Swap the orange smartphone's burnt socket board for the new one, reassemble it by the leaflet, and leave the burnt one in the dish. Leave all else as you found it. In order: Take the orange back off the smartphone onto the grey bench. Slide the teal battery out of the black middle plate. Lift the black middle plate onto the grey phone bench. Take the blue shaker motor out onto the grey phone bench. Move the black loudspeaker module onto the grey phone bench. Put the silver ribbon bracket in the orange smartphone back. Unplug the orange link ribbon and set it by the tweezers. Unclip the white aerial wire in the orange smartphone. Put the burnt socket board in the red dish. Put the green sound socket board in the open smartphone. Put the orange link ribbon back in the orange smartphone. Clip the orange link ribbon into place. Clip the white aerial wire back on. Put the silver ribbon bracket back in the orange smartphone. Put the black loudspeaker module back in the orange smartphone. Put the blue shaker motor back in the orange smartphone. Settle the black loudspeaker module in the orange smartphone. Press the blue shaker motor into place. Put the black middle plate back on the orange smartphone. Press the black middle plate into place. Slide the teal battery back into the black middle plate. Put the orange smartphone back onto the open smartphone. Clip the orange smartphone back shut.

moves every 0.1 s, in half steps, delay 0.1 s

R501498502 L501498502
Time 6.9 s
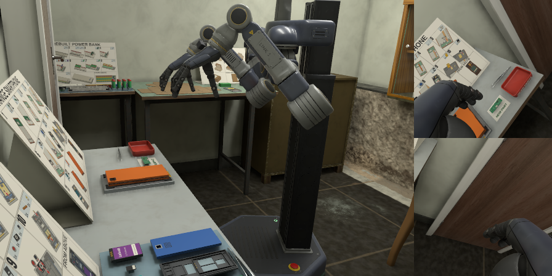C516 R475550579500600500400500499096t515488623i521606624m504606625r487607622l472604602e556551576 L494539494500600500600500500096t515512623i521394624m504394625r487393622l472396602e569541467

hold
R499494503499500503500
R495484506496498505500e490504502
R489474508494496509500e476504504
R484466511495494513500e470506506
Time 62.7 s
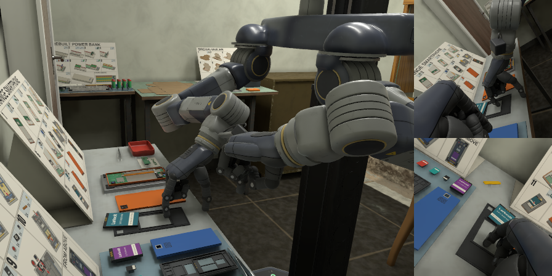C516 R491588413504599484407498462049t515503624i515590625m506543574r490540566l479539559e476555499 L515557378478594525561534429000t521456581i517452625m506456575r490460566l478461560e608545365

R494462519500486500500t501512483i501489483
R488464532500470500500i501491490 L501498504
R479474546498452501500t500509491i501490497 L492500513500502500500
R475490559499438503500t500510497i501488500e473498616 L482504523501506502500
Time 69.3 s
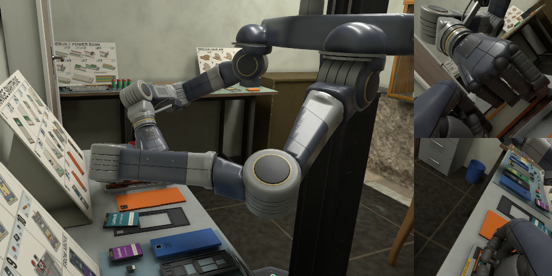C516 R474589456514599501536496407000t518537606i519555608m506544565r491540558l479539553e475554551 L453586450494586551509551415000t521456581i517451625m506456575r490460566l478461560e528556380

R500496500m500501498r499501499l500501499 Li501507498
Li501506498
R500494500
R500492500i502492495m500501499r500502499l500501499
R500492500
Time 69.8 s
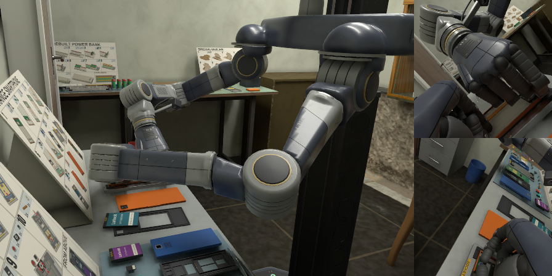C516 R474589456514599502536496407000t518537607i519555608m506545563r490541557l479540552e475553551 L453586450494586551509551415000t521456581i517452625m506456575r490460566l478461560e528556380

R500492500
Rt501506497i501495498l500501500
R501500502i500495498l500501500 Li501506498
hold
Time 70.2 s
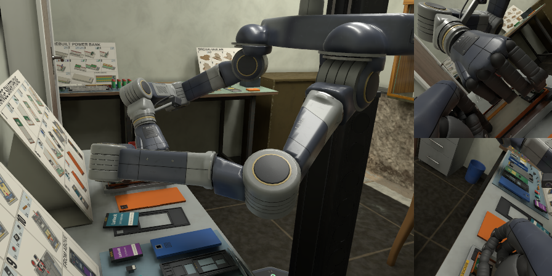C516 R474588456514599501536496407000t518541605i520551606m506545563r490543556l478541551e474553551 L453586450494586551509551415000t521456581i517452625m506456575r490460566l478461560e528556380

Ri500494497
Rt501507496
L500500500500500500500
hold
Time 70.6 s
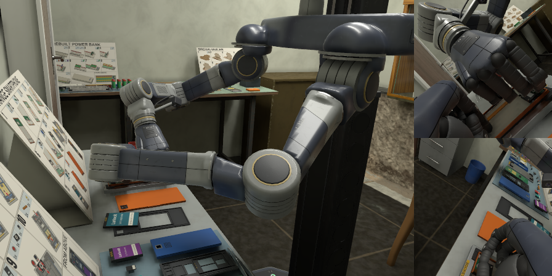C516 R474588456514599502536496407000t518541605i520551606m506545563r490543556l478542551e474553551 L453586450494586551509551415000t521456581i517452625m506456575r490460566l478461560e528556380

hold
Rt501506496i500495497
hold
Ri500496497 Li500502499
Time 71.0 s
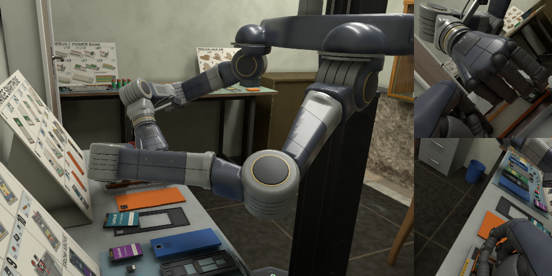C516 R474588456515599502536496407000t518541605i521551606m506545563r490543556l478542551e474553552 L452586450494586551509552415000t521456581i518455624m506456575r490460566l478461560e528556380

Rt500501498i499500499m500499504r500499502l501499502
Rt499496500i498506501m500498507r500499504l501497504
Rt499493501i498509502m500499507r500498508l501498507
Ri499508502m500499508
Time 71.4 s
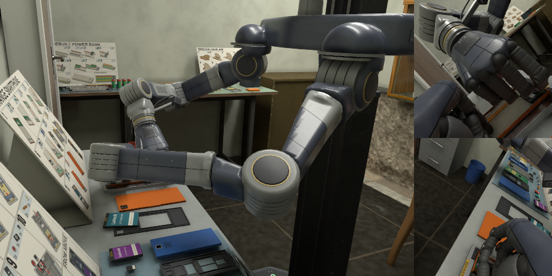C516 R474588456514599502536496407000t518540605i521552606m506544566r490542558l479541553e474553552 L453586450494586551509551415000t521456580i518455623m506456575r490460566l478461560e528556380

Ri499505501m500500506l500500504 Li500498500
Ri499501500r500500502
Rt501500500r500500502l500500501 Li500499500
R502498499
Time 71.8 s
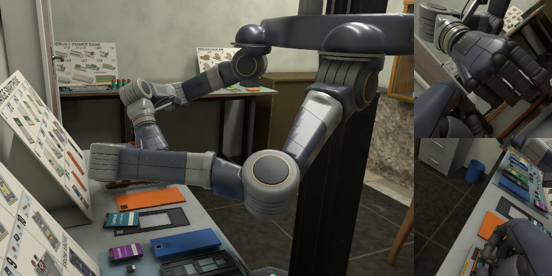C516 R474588456514599502536496407003t517534606i519560608m506543574r490541564l479539559e474553552 L453586450494586551509551415000t521457580i518455623m506456575r490460566l478461560e528556380

R500494500
R500492500t500501500
R496492498494500499500
R494494499493500497500 Li499499500
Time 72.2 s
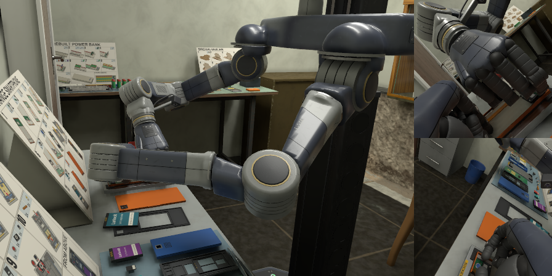C516 R474587456514599502536496407002t518534606i518560608m506543574r490541566l478540559e474553551 L453586450494586551509551415000t521457580i518455624m506456575r490460566l478461560e528556380

R496498501
Li499498500
Li499497500
hold
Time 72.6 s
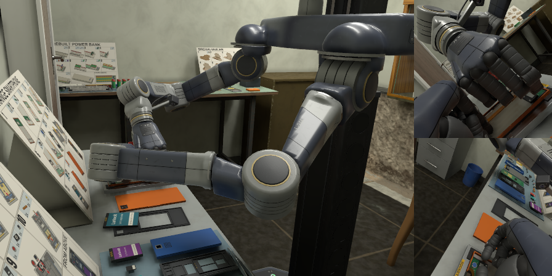C516 R473586456516599499536493407002t518535606i518560608m506543574r490541566l478540559e475553552 L453586450494586551509551415000t521457580i518455624m506456575r490460566l478461560e528556380

Li499496501
Li499496501
Li499495501
R501500502 Li499494501
hold
Li498493501
Li498493502
Li498492502
hold
R506504501501500502500 L504504502
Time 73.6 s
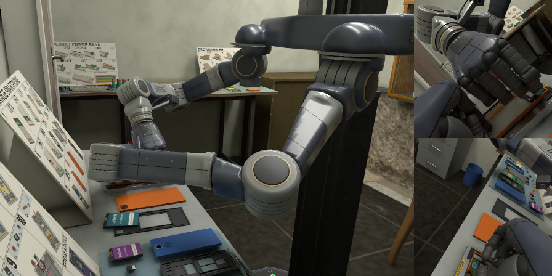C516 R473586456516599499536493407002t518535606i518560608m506543574r490541566l478540559e475554552 L453586450494586551509551415000t521456580i517452625m506456575r490460566l478461560e528556380

R509510503505500504500 L504510502
R508512504507500503500 L504514502497500499500
R506510501 L504520502
R503510501 L504524502
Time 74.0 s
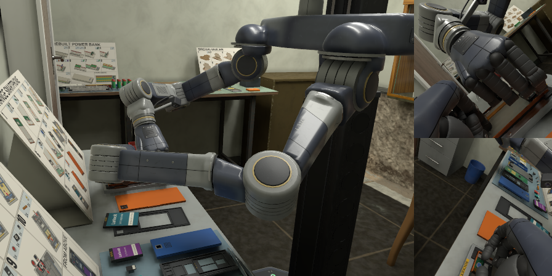C516 R474588457514599502536496407002t518535606i518560608m506543574r490541566l478540559e475553552 L453586449494586551509551415000t521456580i517449625m506456575r490460566l478461560e528557380

R501508502 L505528504496502498500
L503528505i499498500
Rt500501501i500500501
Li500500499
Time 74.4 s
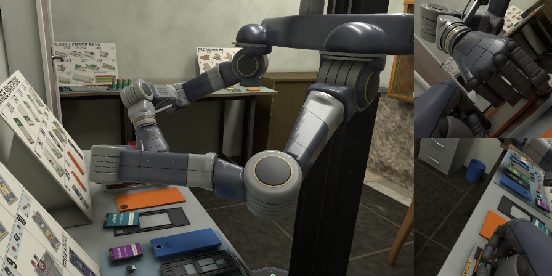C516 R475589456514599502536497407001t518535606i519559607m506543574r490541566l478540559e475554551 L453587449494586551509551415000t521456580i516447626m506456575r490460566l478461560e528557380

Ri499499501
Li500501499
R498504501501500502500t500498500i500496500 Li500501499
Li500501499
Ri501495500 Li500501499
R499504503i501496501 Li500502499
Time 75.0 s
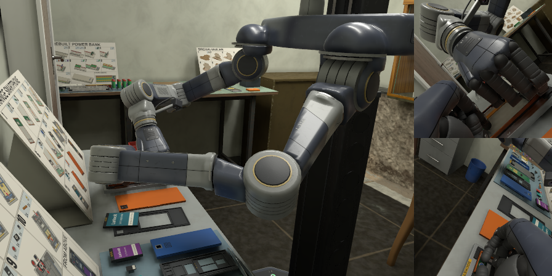C516 R474589456514599502536497407000t518536606i519556607m506543574r490541566l478540559e475554551 L453587449494586551509551415000t521456580i516448626m506456575r490460566l478461560e528557380

Ri500498501 Li500502499
Rt500502499i500499499m500500499 Li500502499
Rt501506498i501496497m500500497r500500497l500500498
Rt501509496i501493495l501500497 Li500503499
Rm500500497
Rt501509496m500500497r500500497l501501498
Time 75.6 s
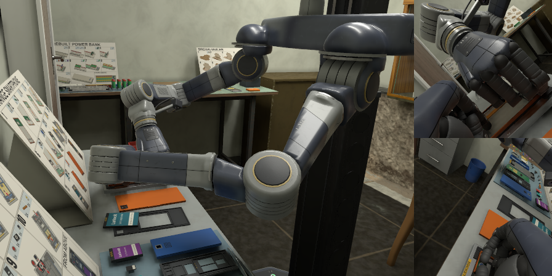C516 R474589456513599502536497407000t518536606i519555608m507544572r490541564l479540558e475554551 L453587449494586551509552415000t521456580i517448626m506456575r490460566l478461560e528557380

Ri502492495m500500497l500500498
Rm500500497r500500497l500500498 Li500503498
Rm500500497r500500497l500500498
hold
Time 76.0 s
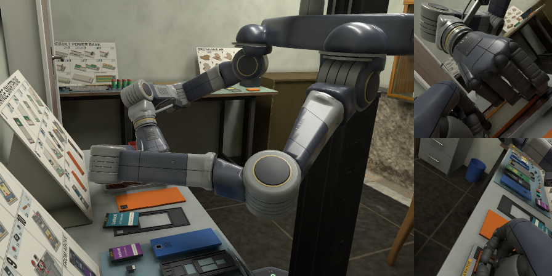C516 R474589456513599502536497407000t518537606i520555608m507544569r490540561l479540555e475554551 L453587449494586551509551415000t521456580i517448626m506456575r490460566l478461560e528557380

Rt500508496m500500497r500501497l500501498 Li500504498
hold
R501502502m500500497l500501498
R501500502m500501498r499501499
hold
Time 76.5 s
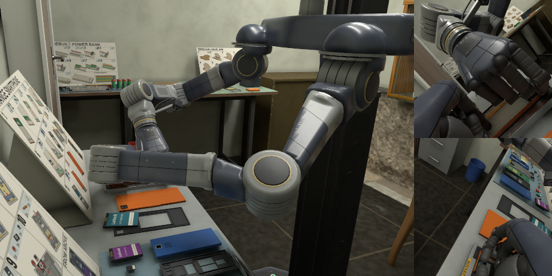C516 R474589456513599502535497407000t518537606i520555608m507544565r490541557l478541552e475554551 L453587449494586551509552415000t521456580i517449625m506456575r490460566l478461560e528557380

R501498502
R501496502m500501499r500501499
hold
R501494502
R501492502
R501492502
R499492503t501507497i501492496 Li501504498
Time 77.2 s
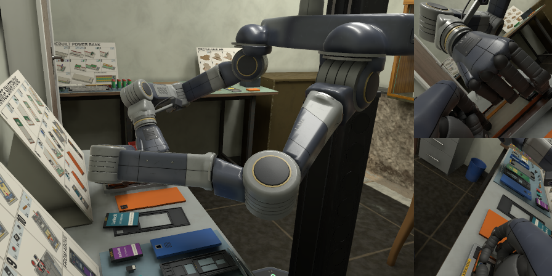C516 R474589456514599502536497407000t518539605i520553607m507545562r490543556l478541551e475554551 L453587449494586551509552415000t521456580i517449625m506456575r490460566l478461560e528557380

Ri500494498
hold
R500500500t501507497i498495498
Ri501493497
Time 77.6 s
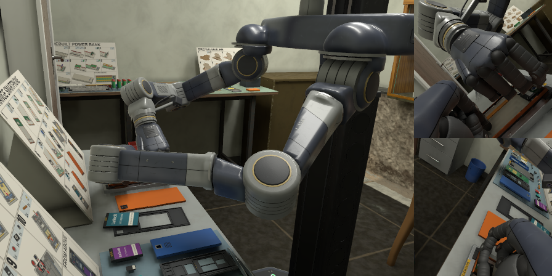C516 R474587457513599502536497407000t518540605i521550606m507545562r490543556l478541551e474553551 L453586449494586551509551415000t521456580i517449625m506456575r490460566l478461560e528557380

L500500500500500500500
Rt502508496
Ri502493496 Li500502499
hold
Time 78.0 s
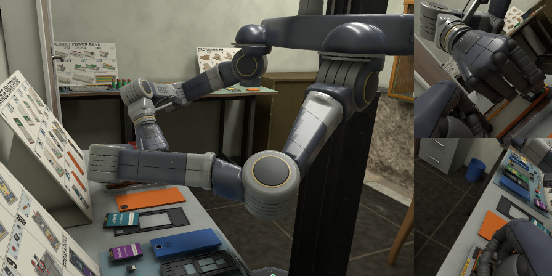C516 R474588457514599502536497407000t517540606i519550607m507545562r490543556l478541551e474553551 L452586450494585552509552415000t521456580i518453624m506456575r490460566l478461560e528557380

Ri502494495
Rt501507495 Li500499500
Rt501504496i501498497m500500502r500500501l500500501 Li499498500
Rt500498499i500504500m500499503r500497503l500499503
Rt500494501i499510502m500498510r500497507l501498507 Li499497500
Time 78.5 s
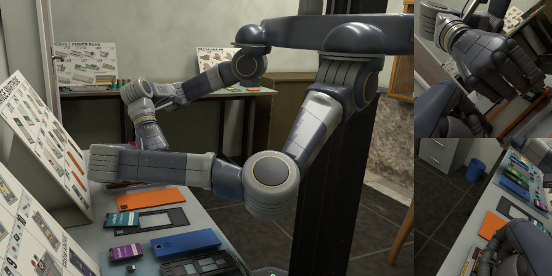C516 R474587457514599502536497407000t517540605i519550606m507545563r490543556l478541551e474553552 L452586450494586551509552415000t521456580i517453624m506456575r490460566l478461560e528557380

Rt500493501i499510502m500499506r500498508l500499504 Li499497500
Rt500495501i499506501m500500506 Li499496501
Rt500498501m500500504r500501503l500500502 Li499495501
Rt500500501 Li499495501
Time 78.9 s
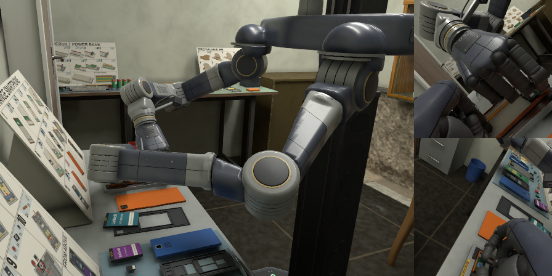C516 R474588457514599502536497407002t517535605i519560608m507544570r490540564l478540557e474553552 L452586450494586551509552415000t521456580i517452624m506456575r490460566l478461560e528557380

Ri500499500r500500501 Li499495501
R500496500t500501500l501500501 Li499495501
R500492500 Li499494501
R496492498496500498500l500500501
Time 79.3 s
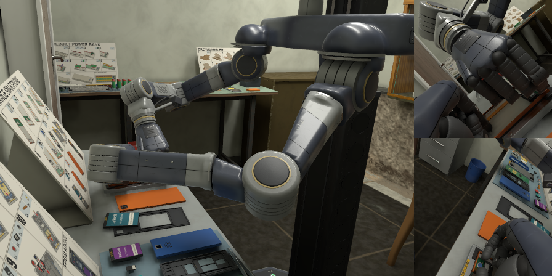C516 R474587457514599502536497407003t517534606i518560608m507543574r490540566l478539559e474553551 L452586449494586551509552415000t521456580i517451625m506456575r490460566l478461560e528557380

R492496496492500496500t500501500
Li499494501
hold
hold
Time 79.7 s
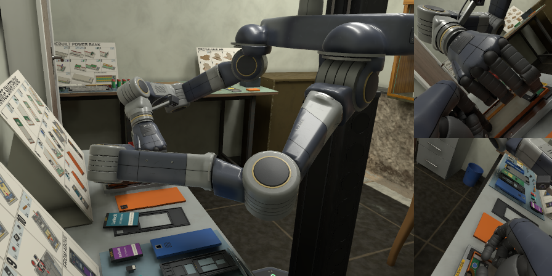C516 R473586456516599499536493407002t517535606i518559608m507543574r490540566l478539559e475554551 L452586449494586551509552415000t521456580i517451625m506456575r490460566l478461560e528557380

R504506502501500502500 L502510503i499494501
R508510504504500502500 L502516503497500499500
R507512503 L504522502i499494501
R504512502 L505528504i499494501
